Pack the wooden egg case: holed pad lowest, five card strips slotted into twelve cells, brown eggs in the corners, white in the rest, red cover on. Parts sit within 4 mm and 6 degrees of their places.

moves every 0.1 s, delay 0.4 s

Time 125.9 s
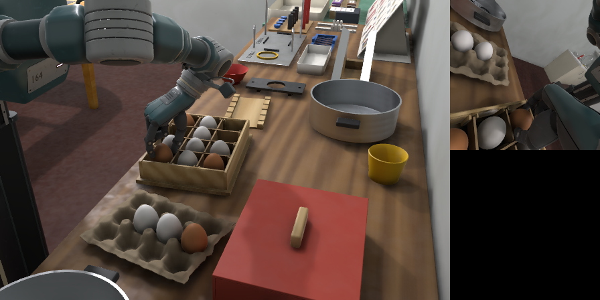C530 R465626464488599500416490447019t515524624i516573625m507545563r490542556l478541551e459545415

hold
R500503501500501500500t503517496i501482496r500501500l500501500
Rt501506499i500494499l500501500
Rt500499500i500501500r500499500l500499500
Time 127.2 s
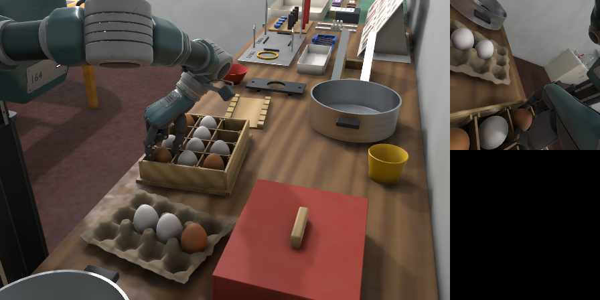C530 R465624464488599501416490447023t514522624i516577625m507545563r490541556l478541551e458543414

R496498447499497497500t500499501m500500506l500499504
R496500447499498496500r500500504l500500503
R497501448499498496500m500500503r500500502l500500502
R497502450499497497500r500500502e471497467
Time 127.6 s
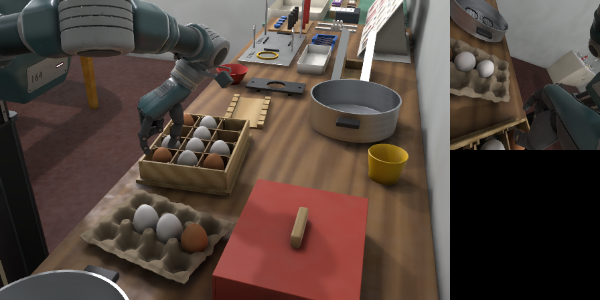C530 R464616449492600501417493445025t515520624i516575625m507544568r490540560l478540554e450536400

R497506458499498497500r500500502e476500475
R498509470499498497500e483503482
R499507485e492503491
hold
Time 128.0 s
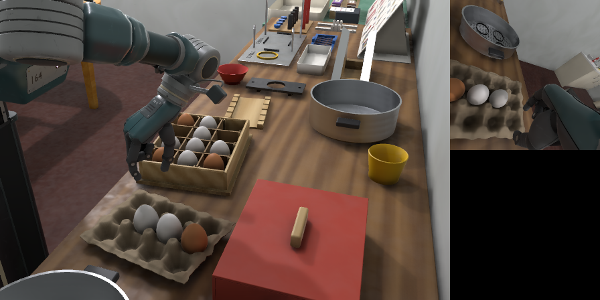C530 R463616422497600500419498441025t515519625i515575625m507544573r490540565l478539559e437535383

hold
Rl500500501
R499501501
R498511501499497499500
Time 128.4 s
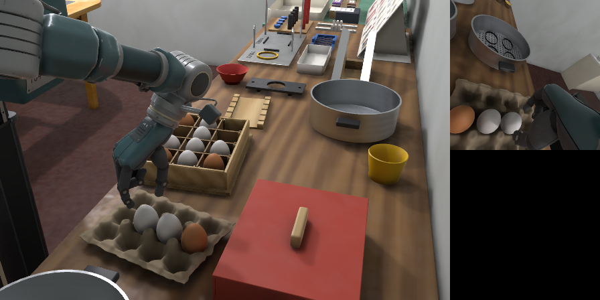C530 R463619413500600500420500440025t515519625i515575625m507544574r490540566l478539559e433535379

R498521501499494499500
R499520501499495500500l501500500
R499514501
R499507501
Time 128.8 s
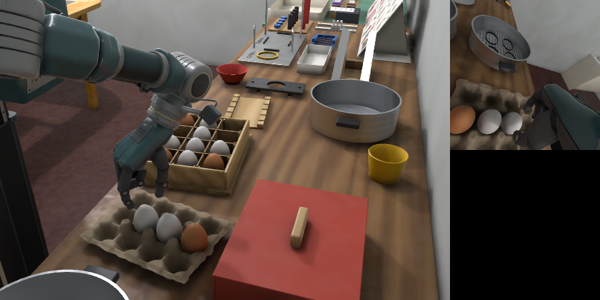C530 R462621413500600499421500438025t515519625i515575625m507544574r490540566l478539560e433536379

hold
hold
R500499501t500504500i500497500
R500499501500501499500t500506500i500495500
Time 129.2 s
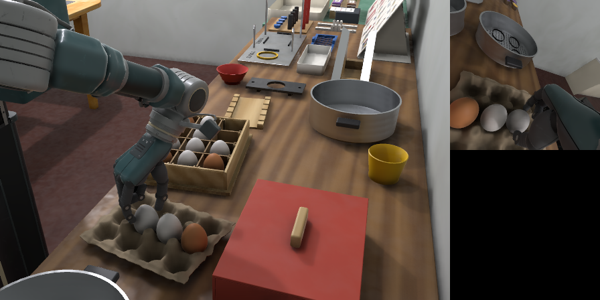C530 R462627413500600498424499435025t515519625i515575625m507544574r490540566l479539560e435540379

Rt500502500
R499499501500499500500t501508498i501492498r500500499l500500499
Rt502517496i502484496m500500497r500500497l500500497
Rt503525493i503478494
Rm500500497r500500497l501500497
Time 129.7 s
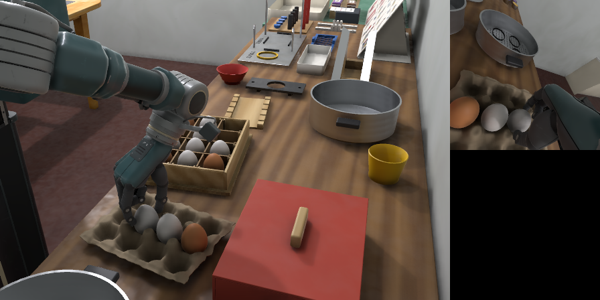C530 R462628413501600498424500436023t514521625i515574626m507544574r490540566l479539560e435540379

R500496501i503478494m500500497r500500497l501501497
R500487501t502523494m500500497
R499476502t501516497i502484497m500500497r500500497l500500498
R499464508t501510498i502490498m500500497r500501497l500500498
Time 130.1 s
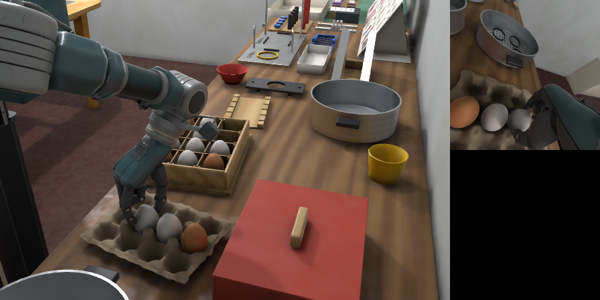C530 R462627413501600499424500435021t515522624i515572625m507544571r490540563l479539557e435540379

R500458516t501512498i502488498m500500497l500500498e497478507
R502468531500501501500t501515497i502485497m500500497r500501498l500501498e509481518
R505482546t502518496i502482496m500500497r500501498
R506492554500501501500t502520495i502480495m500501498l500501499
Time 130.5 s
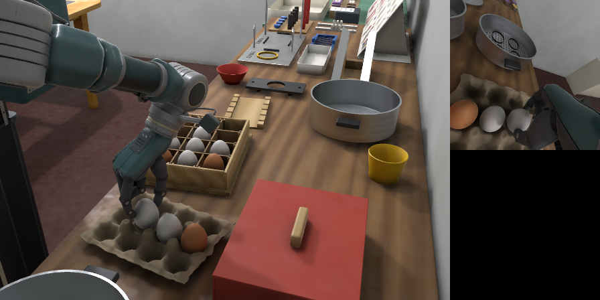C530 R462620414501600499424500435021t515522624i515573625m507544567r490540560l479540554e433535379

R505498556500502500500t502522494i502478494r500501499l500501499
R504500555t502523494r499501499
R504500555501501500500i503478494
R504500555r499501499e522502542
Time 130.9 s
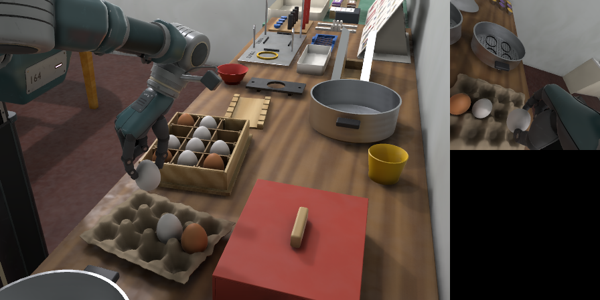C530 R464608429500600498424499436021t515522624i516572625m507544564r490541557l479541552e441529390

R504500555501501500500
R505500555501502501500
R505500555e519523540
R505502554500501500500e519538536
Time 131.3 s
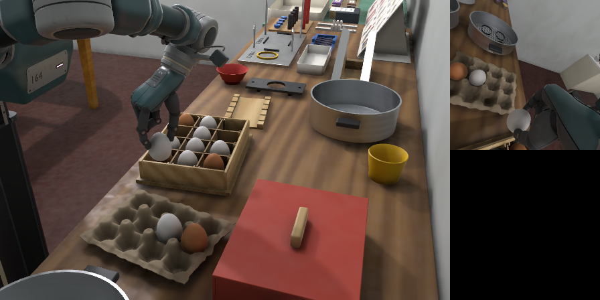C530 R467608453500600498422499437021t515522624i515572625m507545563r490542556l478542551e452530408

R504506551e516544535
R503514540501501500500e511542529
R502518527e506533520
R500513513500501499500e503519512
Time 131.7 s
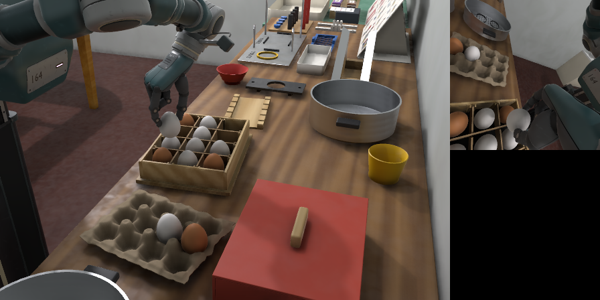C530 R469609480499600499421498439021t515522624i515572625m507545563r489542556l478542551e460540426

Re501506504
R499500500
hold
R499501500
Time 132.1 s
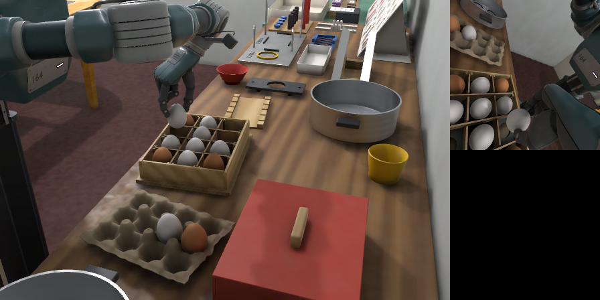C530 R471614492498600499420498440021t515522624i515572625m507545563r489542556l478542551e464553436

R499511501501500500500e501513500
R500521501501500501500e501525499
R500524500
R499521500
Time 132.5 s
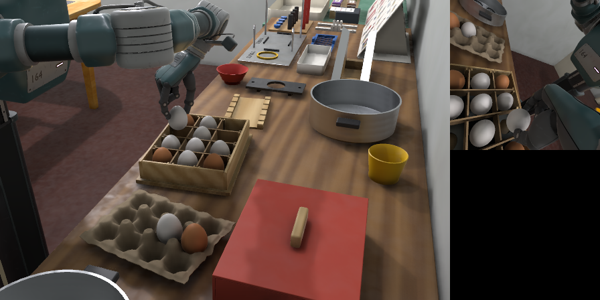C530 R471615493499600499420499440021t515522624i515572625m507545563r489542556l478542551e464554436

R499513501
R499506501
R499504501e500508501
R499505501e500512501
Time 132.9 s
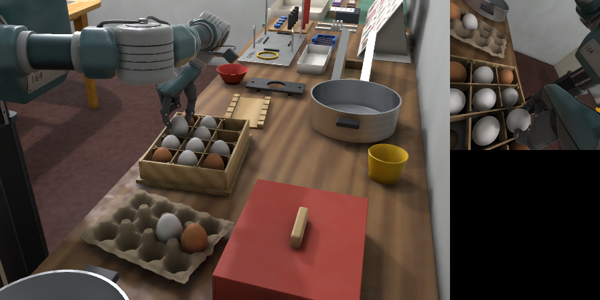C530 R471623493498600500420498440021t515522624i515572625m507545563r489542556l478542551e464562436

Re500508501
hold
hold
hold
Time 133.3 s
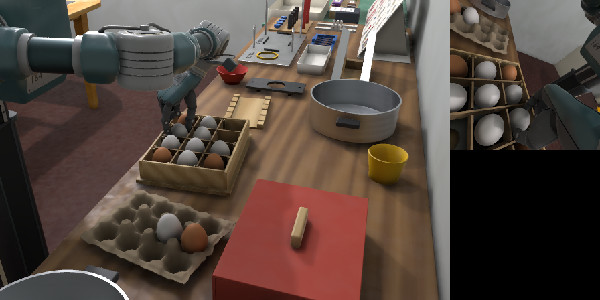C530 R471626493498600500420499440020t516523624i515572625m507545563r489542556l478542551e464565436

R500503501t500512497i502487497
R500503501500501500500t500501500i500499500
R499503501500500500500t500499500i500501500
R499502501t500498500i500501500
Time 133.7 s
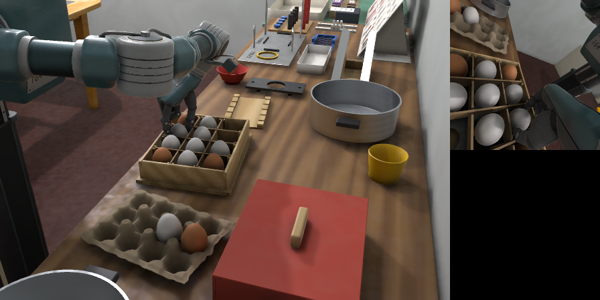C530 R471626493498600500420499440021t516523624i515572625m507545563r489542556l478542551e464566436

R499501501t500497500i500502500
R499499501
R499489500t499496500
R499479498500498500500
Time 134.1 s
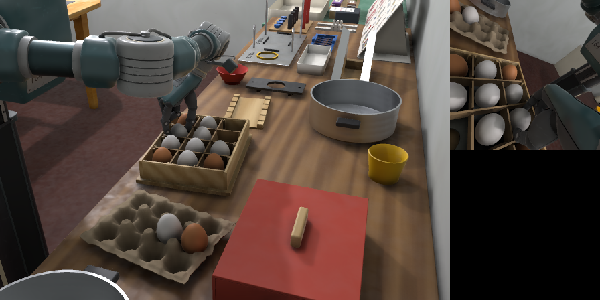C530 R471627493498600500420499440021t516523624i515574625m507545563r489542556l478542551e464566436

R499474485500490500500t498496500m500500501r500500501l500500501
R500476469500481500500t499499500i500499500m500499505r500500503l501498503
R501485455500476499500m500500506r500499503l501498505e496478467
R501494448500474499500m500500506r500498507l500499503e492474460
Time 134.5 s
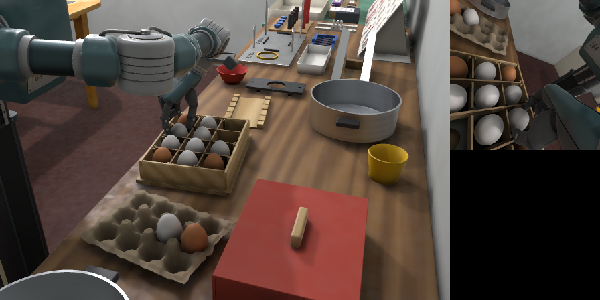C530 R471622493498600500421499439025t516520624i515575625m507545563r489542556l478542551e464563436

R501498446500473500500m500500506l500500502e488467460
R501499447500472500500r500500504l500500502e484459465
R501499448499472499500m500499503r500500502e479454465
R501499447499473499500r500500502e476467462
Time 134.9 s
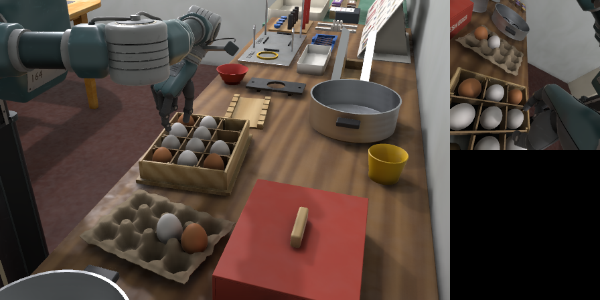C530 R472615475499600501445500417026t515519624i515575625m507545569r490541560l478540555e462553422

R501499447500473500500l501500502e472474459
R501500447500472500500e467475458
R502499447499472499500m500500501e463482456
R502499448499473499500l500500501e457498448
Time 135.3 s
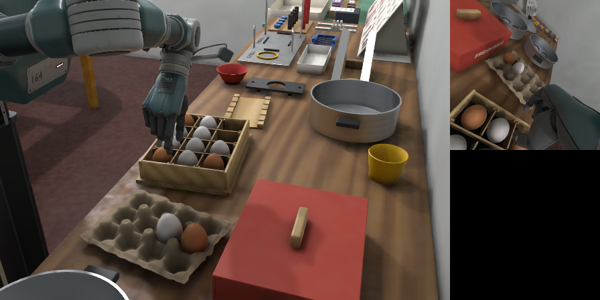C530 R472615451500600500484500401025t515519624i515575625m507544574r490540565l478540557e453536405

R501500448499473500500
R501503449499473500500
R501507459499477499500
R501510471499482499500e461522468
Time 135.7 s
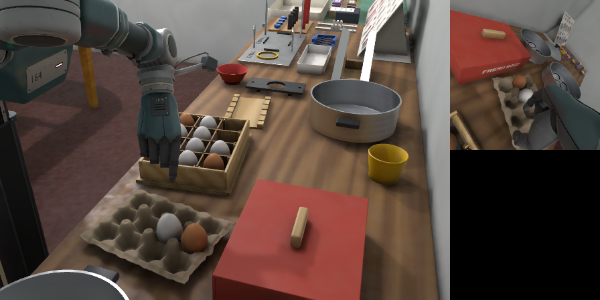C530 R473615427500600500526500403025t515519624i515575625m507543574r490540566l479540559e436530385

R501508485499490499500e476521479
hold
hold
R499499502500500500500
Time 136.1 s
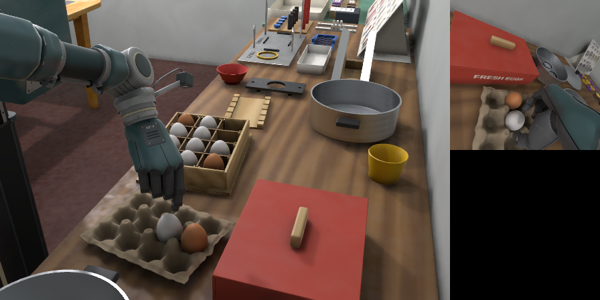C530 R473618408499600500558500418025t515519624i515575625m507543574r490540566l478540559e416535367

hold
hold
R498512500499498499500
R496523499498497497500e499524494
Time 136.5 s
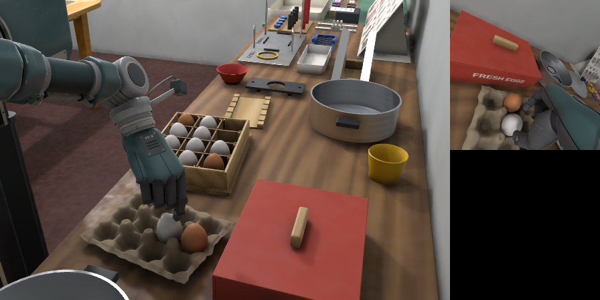C530 R474619407500600500560500420025t515519624i515575625m507543574r490540566l478540559e414538366

R496522499499498498500e497525492
R498514500
R500507502
hold
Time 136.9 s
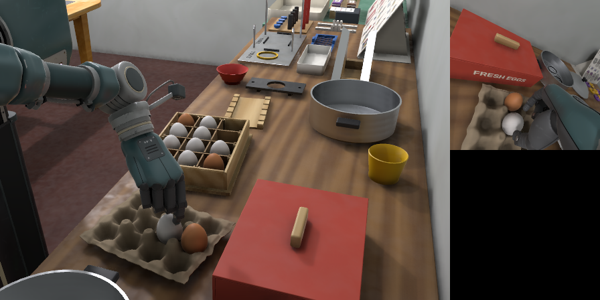C530 R473625406502600498562498422025t515519624i515575625m507543574r490540566l478540559e414542364

hold
hold
R499503501
R499504501
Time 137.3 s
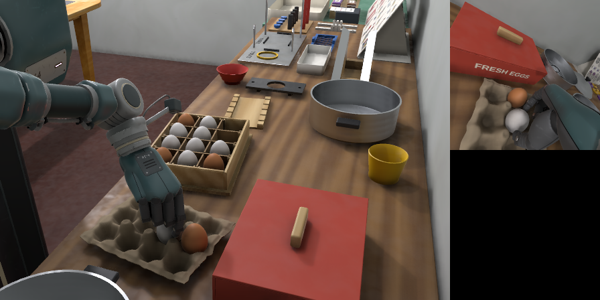C530 R473627406503600498562497422025t515519624i515575625m507543574r490540566l478540559e414546364

Ri501500501
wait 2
R499504502
R499503502
R499499502
R499492502i501501500
R499483502
R498477502i500500499
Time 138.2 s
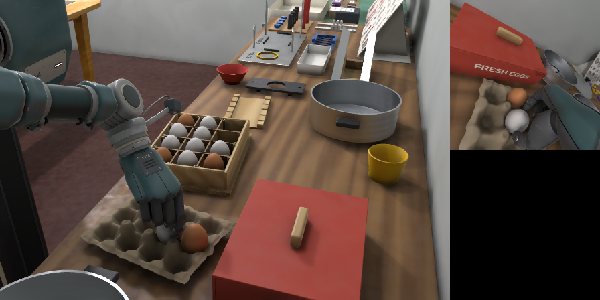C530 R473627406503600498562496422025t515519624i515574626m507543574r490540566l478540559e414546364

R498484502i499500500
hold
hold
hold
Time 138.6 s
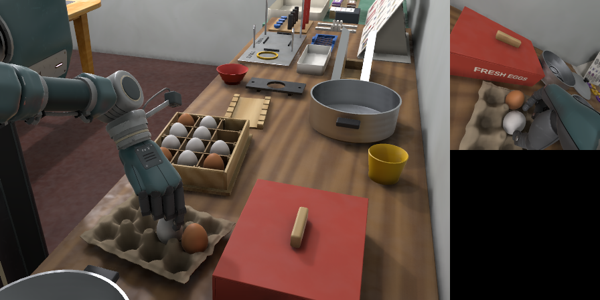C530 R473622406502600498562497422025t515519624i516574625m507544575r490540566l478540559e412543363

R500510502
R501519503
R501519502
R500513501
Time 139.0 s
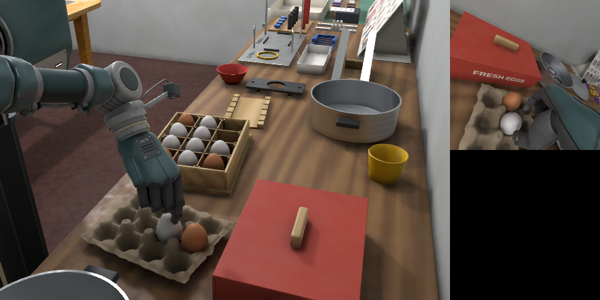C530 R473621406502600498562497422025t515519624i515575626m507544575r490540566l478540559e411542363

R499506501
hold
R499501501
hold
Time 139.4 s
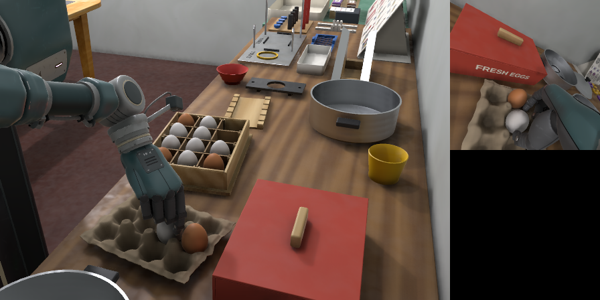C530 R473627407502600498562498422025t515519624i515574626m507544575r490540566l478540559e414546364

Rt500502500i500499500
Rt500504500
R499500501500501500500t500504500
Rt499500500
R500500501500500500500t500507499i501491498m500500499r500500499
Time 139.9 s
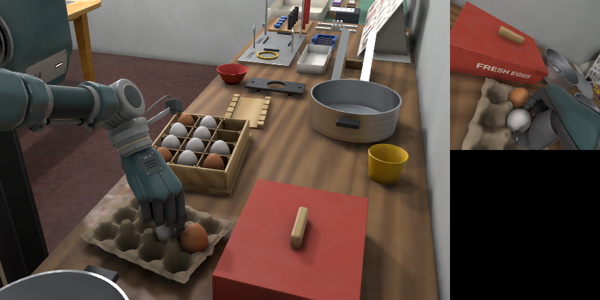C530 R473628407502600498563497422023t516520624i515574625m507544575r490540566l478540559e414546364

R500500501500499500500t501515497i502483496m500500497r500500497l501500498
Rt501519496i502480495
R499499502t501512498i501489498m500500497r500500497l501501497
R499497502t501509499i501491499m500500497r500500497
R499488502t501509498m500500497l501500498
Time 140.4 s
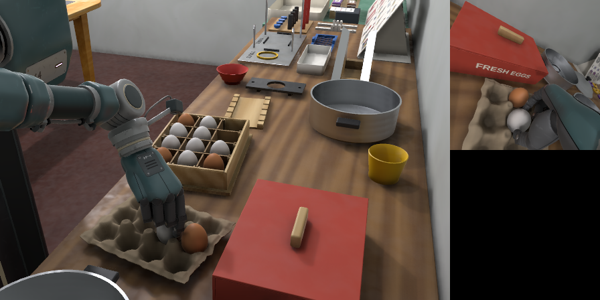C530 R473628407502600498562497422021t515522624i515571625m507544573r490540564l479540558e414546364

R500478502m500500497r500500497l500500498e494486501
R500466504m500500497l500500498
R502458509500501501500t501510498i501489498m500500497r500501497l500500498
R507464524t501513498i501487497m500500497r500501497l500501498
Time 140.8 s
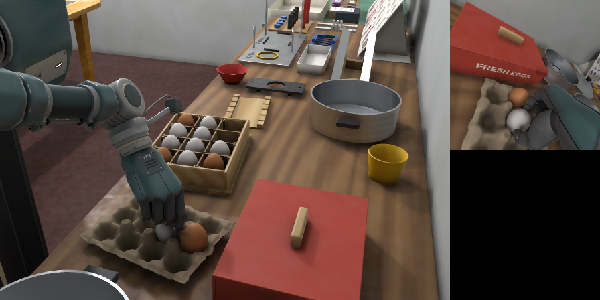C530 R473626407502600498562497422021t515522624i515572625m507544569r490540561l479540556e414545364

R512476539500501501500t501515497i501485496m500500497l500501498
R516488548500502501500t501517496i502483495r500501498l500501498
R516496550t502519495i503481495m500501498r500501499
R515499550501502500500t502522494i504479494e542494537
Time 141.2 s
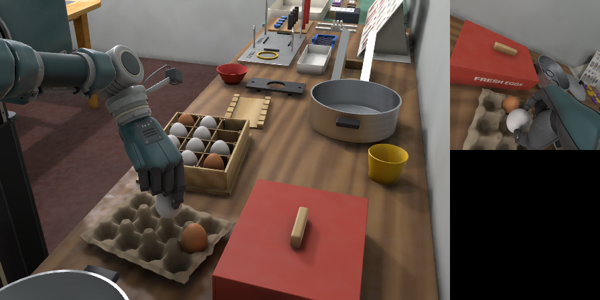C530 R474611411502600499562498421021t515522624i515572625m507544566r490541558l478541553e415536366

R514499549501502501500i503480494r500502499
R514499549500502501500t502523494i503478494
R515500550500502500500
R515500550501502500500
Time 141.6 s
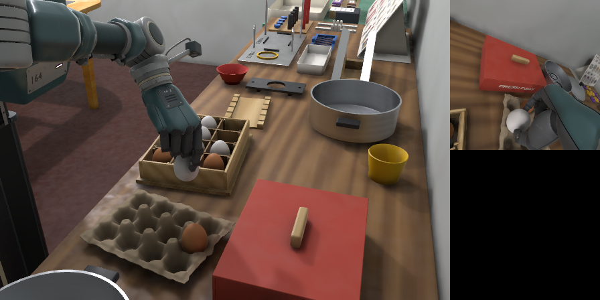C530 R482608432501600499559499420020t516522624i515571625m507545563r490542556l478542551e434532382

R515500550
R515500549501502501500
R515500549
R515503549500502500500e518515544
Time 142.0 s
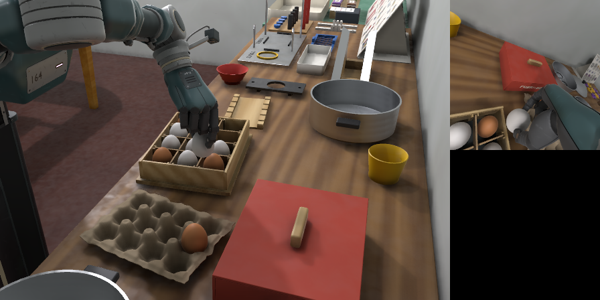C530 R489608454500600499557500418020t516522624i516571625m507545563r490543556l478542551e449533401

R514507547500502500500e518531540
R511513536e514540527
R507517522501501500500e509539516
R503512510e504524507
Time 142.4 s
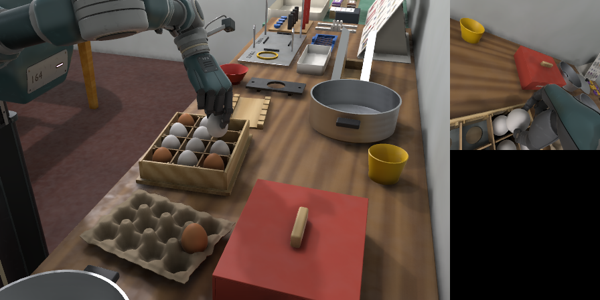C530 R496609478499600500554500416020t516522624i516571625m507545563r490543556l478542551e458537420

R500504503e501508501
Re500501499
hold
hold
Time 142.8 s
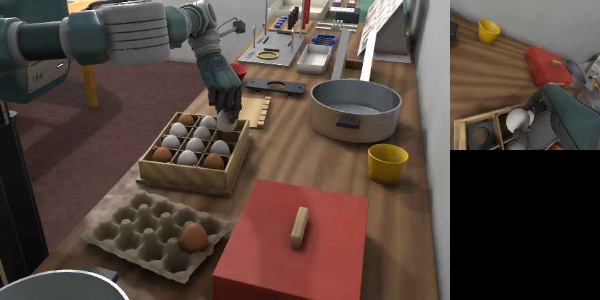C530 R499614486498600501553502415020t516522624i516571625m507545563r490543556l478542551e463552429

hold
hold
R499499499
hold
hold
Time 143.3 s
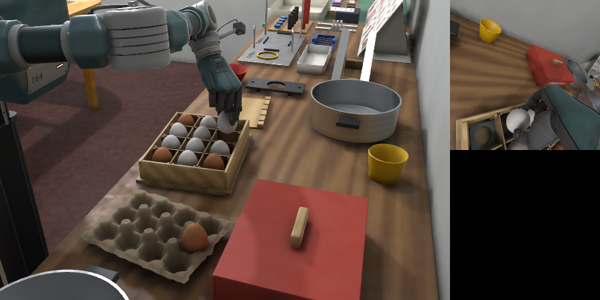C530 R499614486498600501553502415020t516522624i516571625m507545563r490543556l478542551e463552429

R499500501
hold
R498506500
R497518498e501520497
R497525498500501500500e502530496
R498524499e501523500
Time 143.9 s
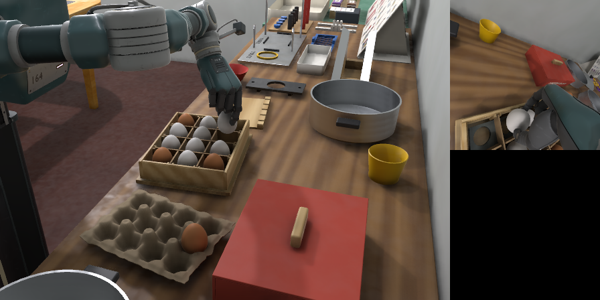C530 R499614486498600501553502415020t516522624i516571625m507545563r490543556l478542551e463552429

R499517500
R498510501e500512501
R499504501e499514498
R499504500e499513498
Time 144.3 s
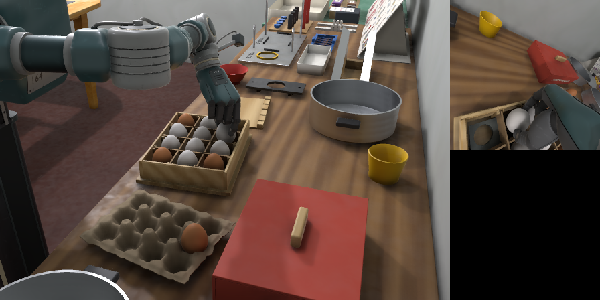C530 R499623485498600501552502415020t516522624i516571625m507545563r490543556l478542551e463560428

R499504500e499509498
hold
R500502500
hold
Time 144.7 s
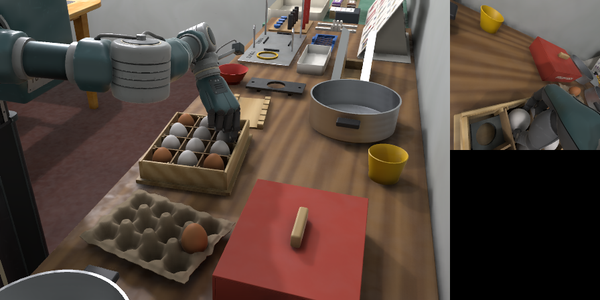C530 R498627486498600501552502415020t515522624i516571625m507545563r490543556l478542551e463566428

hold
Rt502512498i501489498
R500502500499501501500t501500500i500499500
Rt500499500i500501500
R499502500500499500500t500499500i500502500
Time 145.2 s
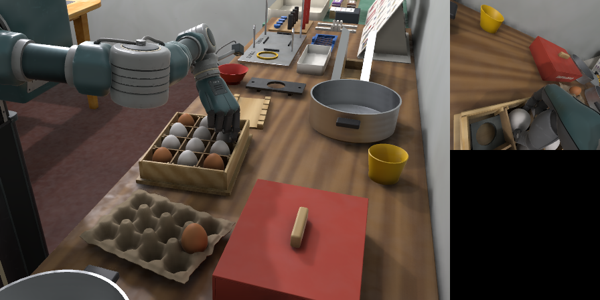C530 R498627486499600501552502415020t515522624i516571625m507545563r490543556l478542551e463567428

R499501500t500498500i501503500
R499499500
R499491500
R499482501500498500500t498498500i500504500
